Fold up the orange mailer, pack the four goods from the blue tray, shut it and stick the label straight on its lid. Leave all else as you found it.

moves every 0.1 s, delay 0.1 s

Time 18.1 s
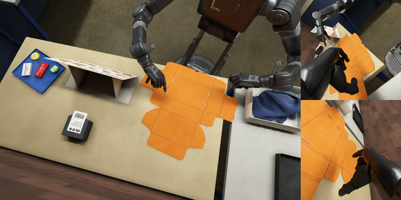C571 R505728351493592462586486451072t515488623i515605624m506544574r490540566l479539560e485706453 L614731356481598504589518458033t516486609i515420610m506456574r490460566l478461560e698716386

L495547499t501488498i502512496m500500497r500500497l501500497
L497543497t500499499i500502499m501500500r500501500l501500500
L498535496t500503499i499496501m500500501r500500501l500500501
L499526495t500506500
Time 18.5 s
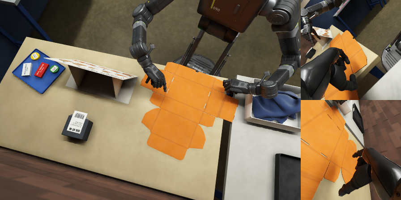C571 R505728352493592462586486451072t515488623i515605624m506544574r490540566l479539560e485706453 L611751356481598505586519453018t516477607i517430606m506456573r490460564l479461558e694721390

L498514493
L497503491i500499500
L497500487
L497499483
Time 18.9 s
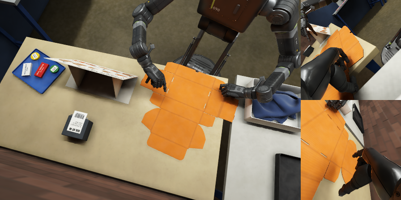C571 R505728352493592462586486451072t515488623i515605624m506544574r490540566l479539560e485706453 L611758353481598505586519453027t516482607i516424608m506456574r490460566l479461559e692723390

L496499481
L496499481
L496499481t499502500
L496499481
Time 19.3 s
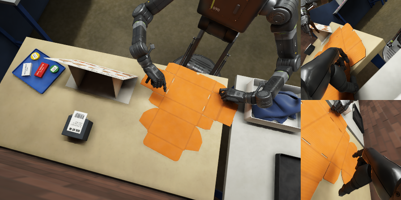C571 R505728352493592462586486451072t515488623i515605624m506544574r490540566l479539560e485706453 L609758345481598505586519453027t516482607i516424608m506456574r490460566l479461559e688723385

L495500482
L495500483
L497500485
L498499490
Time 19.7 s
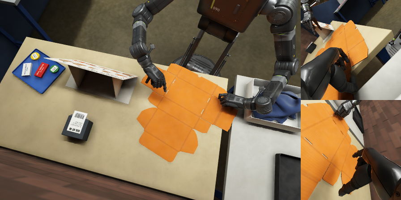C571 R505728351493592462586486451072t515488623i515605624m506544574r490540566l479539560e485706453 L607758337481598505586519453027t516482607i516424608m506456574r490460566l479461559e684723379

L499499495
hold
hold
hold
